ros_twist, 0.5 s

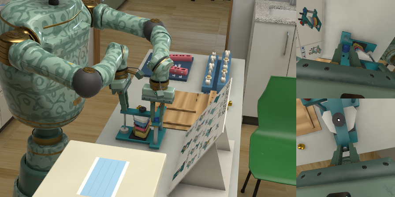R 357 0 129, 17 3 -98, 20 -98 0, 19. L 499 -27 128, 0 -1 -100, -98 -19 0, 20. Base. Camera 1062 -1510 974, -34 83 -44, 92 40 4

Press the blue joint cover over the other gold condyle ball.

right_twist: {linear: {x: 0.000, y: 0.000, z: -0.022}, angular: {x: 0.00, y: 0.00, z: 0.00}}
right_gripper: {position: 0.019}
left_twist: {linear: {x: -0.001, y: 0.000, z: -0.017}, angular: {x: 0.00, y: 0.00, z: 0.00}}
left_gripper: {position: 0.000}
cmd_vel: {linear: {x: 0.000, y: 0.000}, angular: {z: 0.000}}
